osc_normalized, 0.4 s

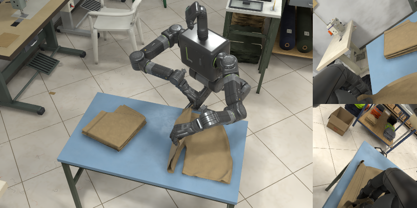R 278 163 102, 0 0 -100, -52 86 -1, 0, tips 13 47 121, 23 56 125, 2 58 125, -13 51 121, -28 53 110. L 622 383 238, 12 -13 -98, -67 73 -18, 0, tips 18 -45 122, 22 -58 126, 5 -54 124, -12 -49 122, -28 -51 109. Base. Camera 1426 1159 1565, -47 -54 -70, -75 66 -1

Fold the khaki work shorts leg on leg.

[0.004, -0.003, -0.001, 0.000, 0.000, 0.000, 1.00, 0.000, 0.000, 0.000, 0.000, 0.000, 0.000, 0.000, 0.000, 0.000, 0.000, 0.000, 0.000, 0.000, 0.000, 0.000, 0.007, -0.004, -0.004, 0.000, 0.000, 0.000, 1.00, 0.000, 0.000, 0.000, 0.000, 0.000, 0.000, 0.000, 0.000, 0.000, 0.000, 0.000, 0.000, 0.000, 0.000, 0.000, -0.324, 0.510, 0.001]
